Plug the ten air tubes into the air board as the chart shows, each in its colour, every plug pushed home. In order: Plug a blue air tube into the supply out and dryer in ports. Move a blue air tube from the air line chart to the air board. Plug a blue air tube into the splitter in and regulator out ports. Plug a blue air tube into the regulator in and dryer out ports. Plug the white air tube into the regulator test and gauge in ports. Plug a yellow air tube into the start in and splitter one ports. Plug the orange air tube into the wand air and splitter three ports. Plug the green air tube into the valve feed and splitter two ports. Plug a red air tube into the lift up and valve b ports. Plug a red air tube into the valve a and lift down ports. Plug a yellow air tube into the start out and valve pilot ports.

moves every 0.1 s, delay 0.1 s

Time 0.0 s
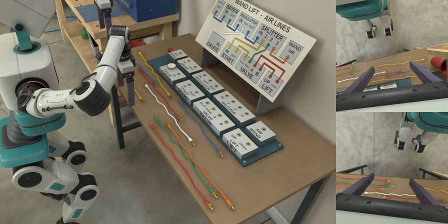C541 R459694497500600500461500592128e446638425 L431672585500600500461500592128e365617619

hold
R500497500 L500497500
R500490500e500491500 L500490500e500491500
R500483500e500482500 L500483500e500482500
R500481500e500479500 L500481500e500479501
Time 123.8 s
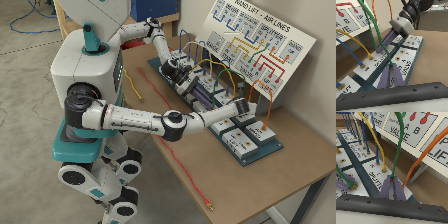C541 R587732522524562575595499470012e505680437 L554732521575554462454500411012e484681618

hold
hold
R500509500498500501510 L499510500501500503510e497512498
R500504500499500500504 L499503498500500501504e487533498
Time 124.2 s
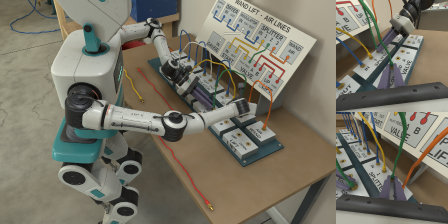C541 R587732522524562575595499470012e505680437 L554732521574555462454500411012e484681618

R500501500500500500515 L500499499500500500515e484538497
L500498497e492521497
R500500500499500500500
hold
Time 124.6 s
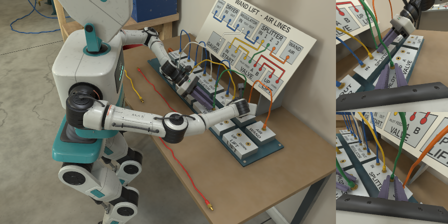C541 R587732522524561575595499470016e505680436 L555731521575555462454500411023e479693618

R500500500
L500500500500500499500
hold
hold
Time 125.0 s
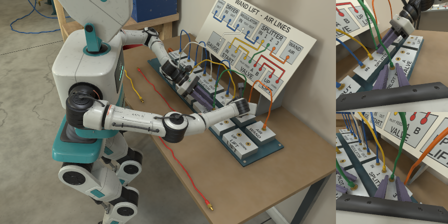C541 R587732522525562575595499470027e505680436 L555731521575554462454500411027e479693618

R499497497 L496498501500500500508
R496491490 L489492505
R492485482497499500500 L481487504501500503500
R486483478492497499500 L474485497504501508500
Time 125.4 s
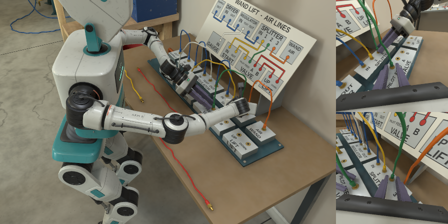C541 R585729519525562574595498470027e505677429 L551729523575554462454500411034e477691620

R483486475487495499500 L469487490508502512500
R483490471484493499500 L465490485510502514500
R487493466483493499500 L463493485510502515500e532486476
R490495460483493499500 L461495488510503516500
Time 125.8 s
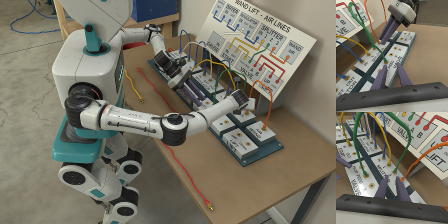C541 R579724510521574564597492477027e505668422 L539724519565568467452502412035e484688615

R492497455483493499500 L460497492511503516500
R493498450483493500500 L460498496511503515500
R493498447483493499500 L463498498510502515500
R491499446483494499500 L466499500510502515500
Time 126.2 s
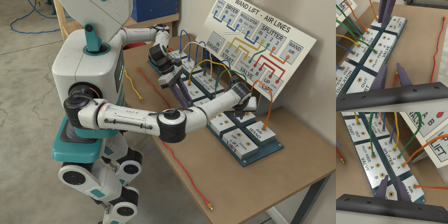C541 R575722490517588545599487489027e503659416 L522722516547585476448505415035e495682605

R489500445483494499500 L470500502510502515500e516486479
R487500445484494499500e489483481 L474500503509502514500e512481485
R486500446485494499500 L478500504509502514500e510479489
R484500447485495500500 L481500505509502513500e508479491
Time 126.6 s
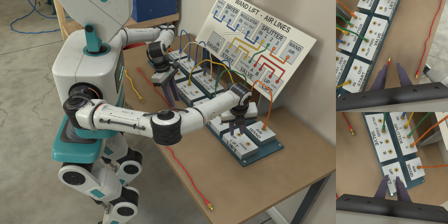C541 R569722463515596522599483504027e497650405 L508722517525596490444506417035e503674595

R482502447485495500500 L484501505508502513500e506480493
R480502448486495499500 L486501505508502513500e506481491
R478501449486494499500 L488501504508502512500e506482489
R476501449485494500500 L489501500508502513500
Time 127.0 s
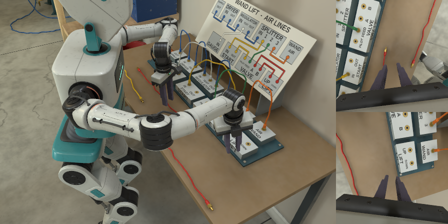C541 R562722443516599504598484514027e491647397 L502722519508600501441505420035e505667592

R475501452484495500500e490495488 L488502495509502514500e509484477
R475503455483494499500e482495482 L487503490510502514500e510481469
R475503458483493498500 L486502483510502514500e510482463
R476503464483494499500 L482503477509502515500e509487455
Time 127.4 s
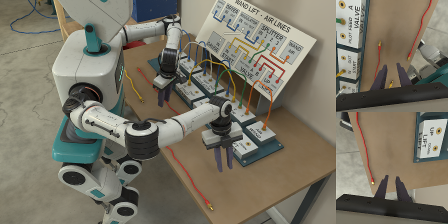C541 R549723420518596479595488528027e479644385 L496723517486597517437504423035e509659578

R478504469483494500500 L481504473509502515500e507493451
R480505471483494499500 L481505472509502514500e504497448
R481508473483494499500 L482508474509502513500e501503451
R485510479486495499500e498510495 L485510479508502512500e498504458
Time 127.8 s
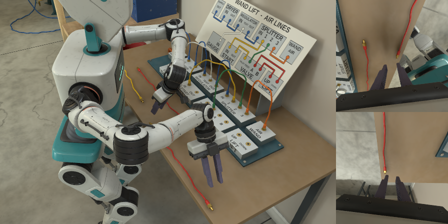C541 R539725406523588458592495539027e475644382 L487725505466588532434502425035e511657556

R490509487490497500500e500514496 L490510486505501508500e498503471
R495505494495499500500 L496505493e498500487
L499501499500500501500
hold
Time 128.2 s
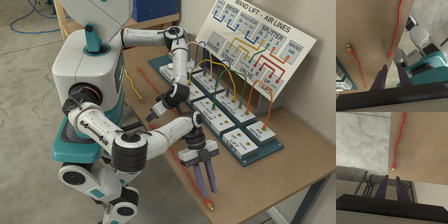C541 R536728401525582448590500543027e475648381 L483728500458582539433501426035e510658548

L500500500499500500500
R500505500e503497501 L500504500
R500515500500499500500e506501503 L500513502500498500500
R501523501 L500523503500497500500
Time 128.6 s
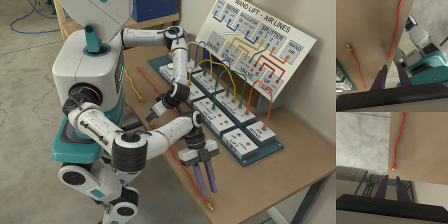C541 R536729401525582448590500543027e476647381 L483729500457582538433500426035e510658548

R500529501500498501500e505517500 L500528503500496500500
R500526500e503521498 L500525502
R500520500 L500519500
R500513500500500499493 L500513500
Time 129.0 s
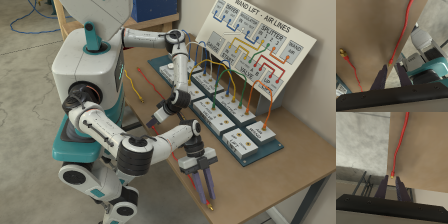C541 R536739402526582448589501545027e478653381 L483739502455582537436500423035e510663549

R500508500 L500508500
R500504500 L500504500500499499500
hold
hold
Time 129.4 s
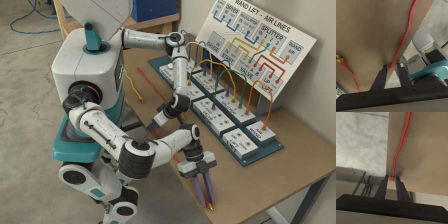C541 R536744402526581448589500545020e479656382 L483743501456582537437500423035e510665548

hold
R500500500501500500480 L501500500500500500465
hold
L500500500
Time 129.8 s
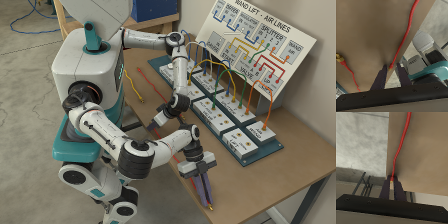C541 R536744402526582449589499545012e478656381 L483743501456582536437500423035e510665549

hold
hold
hold
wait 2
R502492501503500500500 L501492501499501497500
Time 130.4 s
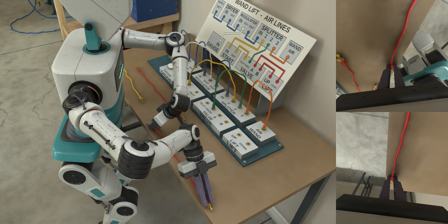C541 R536744402526582449589500545012e478656381 L483743501456582536437500423012e510665548

R504483502508500500500 L503483503498501493500
R508477505513500499500 L508478505497501488500
R512477509517501499500 L514478507497501484500
R516480513518502499500 L518480508497501483500
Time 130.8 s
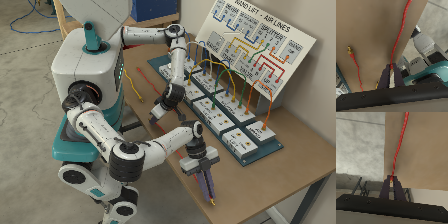C541 R539735404527590465589491544011e471653376 L487735503472590533436508424012e510654554

R518482516518502499500 L521482507496500483500
R518484518519502499500 L524485507496500484500
R517486521519503499500 L526486506495500484500
R517488523518504499500 L528488505495499483500
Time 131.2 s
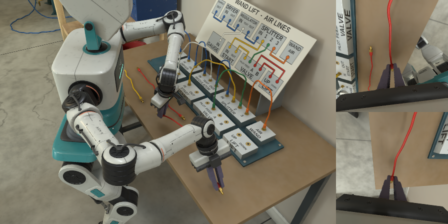C541 R547728412527596490591478535011e469653375 L497728506495596526439518423012e509643561

R517490524518504500500 L529490504495499483500
R516491525518505500500 L529491503495498484500
R516491527518505500500 L530491501494498484500
R516491529518506500500e506501504 L531491500493498484500
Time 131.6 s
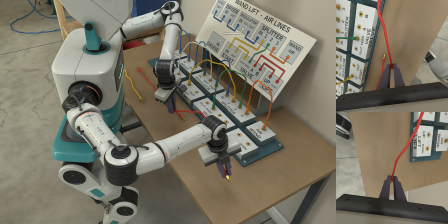C541 R554724423528595514593470522011e471654376 L510724507519597518447525419012e507637567

R515492529518507500500 L531492500493497484500
R514493531518507501500 L533493499493497484500
R514494532518507502500 L533494497493497485500
R514494533517507502500 L534494496492496485500
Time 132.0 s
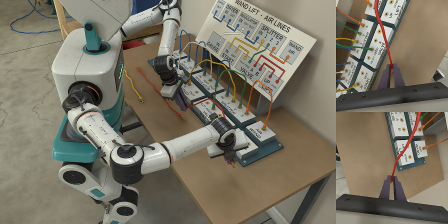C541 R561721436529589536595468503011e475656378 L525720506540591508457527414012e505635571

R513494534516508502500 L535494495491496485500e498498505
R512495535516508502500 L535495494491496486500
R512495536517508503500 L536495493491495486500
R512496537517509504500 L537496493490495486500
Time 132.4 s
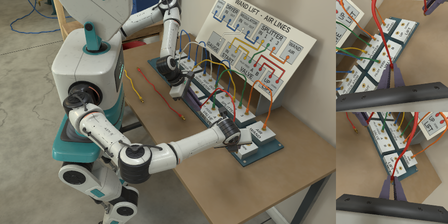C541 R566719450531580551595472486011e478659381 L538718504556583501467524409012e505635573

R511497538516509504500e510506509 L537497491490495487500
R510498539515509504500e511506510 L537499491490495488500
R510499539515510505500 L537500490489495488500
R512503536515510506500 L535503493488495488500e505517500
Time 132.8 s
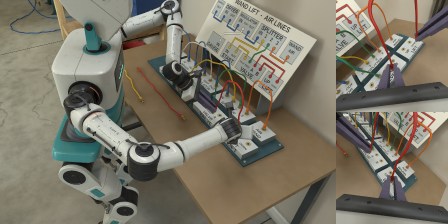C541 R572717467534568564593484467011e483662385 L554717500571570494478514403012e507639573

R513506530514509506500 L531506497488495489500e505519501
R511511520511507504500 L522510501491496492500e504519502
R508513511507505503500 L513513502494497495500
R504509505 L506509501497499497500
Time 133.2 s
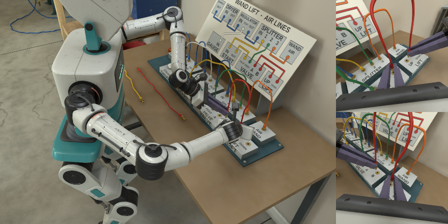C541 R577721478538559572589498455011e488668390 L566721498580559489486501401012e509647573

R501503501
R500500500
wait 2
R500501500 L499501500
R500503500498500501500 L499504500501500498500
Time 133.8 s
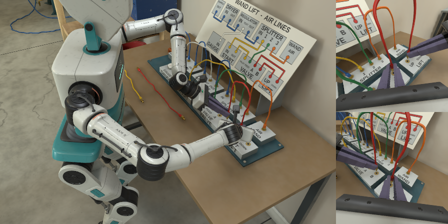C541 R577723479538558572589500454011e489671391 L567722499581557489487500401012e509650574

R500507501 L499507500
R500509501498500501500 L499509500
R499511500 L500509500
R499509500500500500500 L500509500
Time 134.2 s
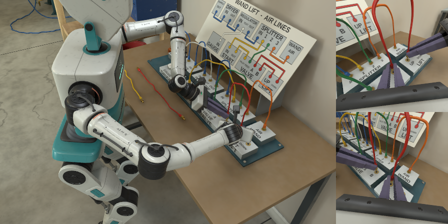C541 R578726479537560571589500454011e490671392 L567725499582556489486501401012e510653572

R500509499 L500509500
R500510499 L499510501
R499513500499500501500 L499512503501499502500
R498518499497500502500 L498516504501499504500e501504496
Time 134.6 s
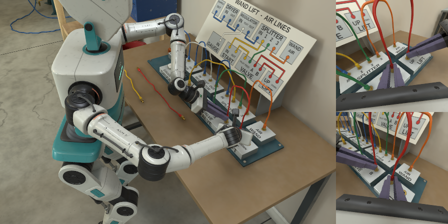C541 R577729479538559571588500453011e489673393 L567728498583555489486500401012e510656572

R497521499496499503500 L498519505502499505500e501504496
R496525499 L497523505e501506497
R496523499497499504500 L498521505502500505500
R496522499 L497519505502500506500
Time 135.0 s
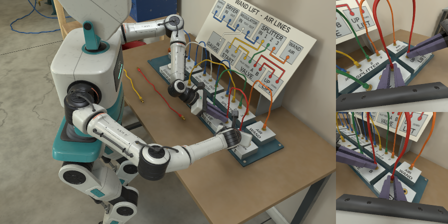C541 R577731479538560571589499453011e490674393 L567730498583555489487501401013e510656571

hold
hold
R498511499498500502510 L499509503501499503510
R499503500499500500515 L500502500500500501515
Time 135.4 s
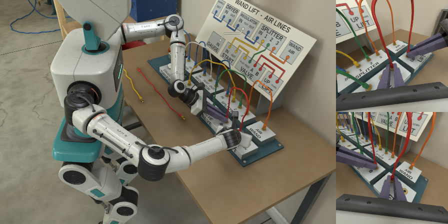C541 R577731478538560571588499453012e489674393 L567731498583555489486501401012e510656571

R500501500 L500501500500500500500
R500501500499500501500
hold
hold
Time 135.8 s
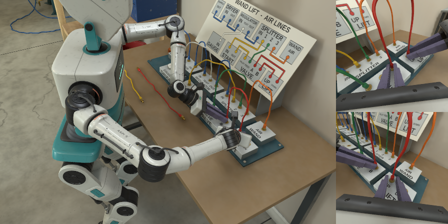C541 R577732479538560570588500453027e489674393 L567731498583555488486500401012e510656572

hold
L500500500
hold
R499499499500500500504 L498498500
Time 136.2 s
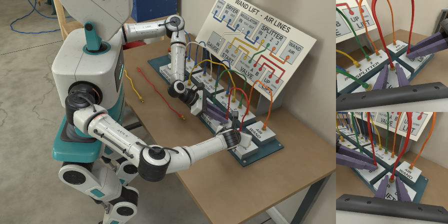C541 R577732478538560570588499453027e489674393 L567731499583555489486500401027e510656571

R496493492 L491493501
R492486485499499500500 L483487502501500501500
R486484484494497500500 L477485501505503505500e497481504
R483486487489494500500 L476487502508507509500e494472506
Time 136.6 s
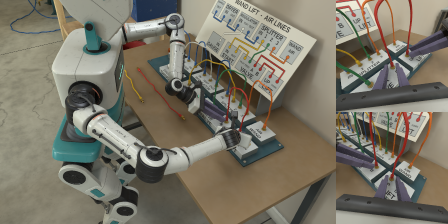C541 R575727474537562570589499454031e486669389 L561727499582557489485502401027e510652573

R482489492486492500500 L475490508510509512500
R483493495484492500500 L474492516511509513500
R486495497485493500500 L477494521510508511500
R490496498488495500500 L481497521508507509500
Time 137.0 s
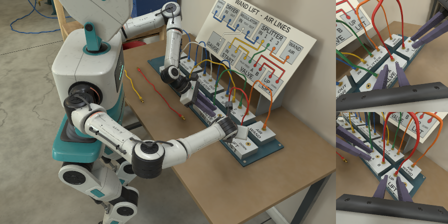C541 R568723471531574560593491464031e486662388 L552723503571569489473512404027e507642578

R495498498493497500500 L490499513505504506500
L497500504
hold
hold
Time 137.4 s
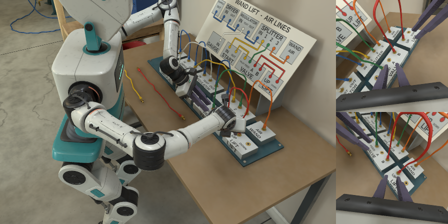C541 R565722470528580553594487470031e487657389 L547722509564576490466517408027e504638583

hold
hold
R500501501
hold
R500500501
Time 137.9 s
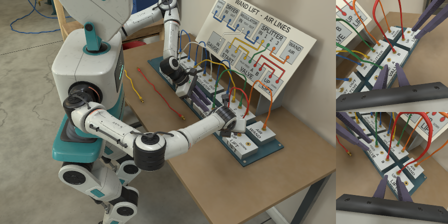C541 R565722471528580553594487470031e487657390 L547722509564576490466517408027e504638583

hold
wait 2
B498500505
B490500518
R500500501 L500500501 B480499535
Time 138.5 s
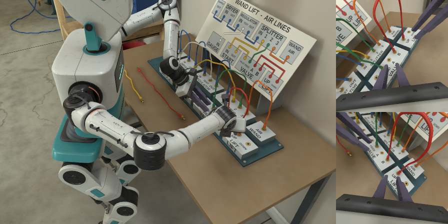C541 R565722471528580553595487470031e488657390 L546722509564576491466517407027e503638584

L498499502 B472499550
R499499502 B467499559
Re500495501 L500500501 B465498562
B467498560
